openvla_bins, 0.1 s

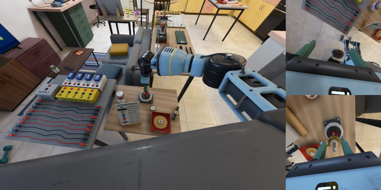R 20 -56 651, 1 58 82, 12 -81 57, 46. L -458 29 154, 0 58 82, 99 -13 10, 110. Base. Head -9 55. Camera 652, 0 -57 -82

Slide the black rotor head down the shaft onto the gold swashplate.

128 126 126 128 128 128 106 128 128 128 128 128 128 255 128 128 128 128 128
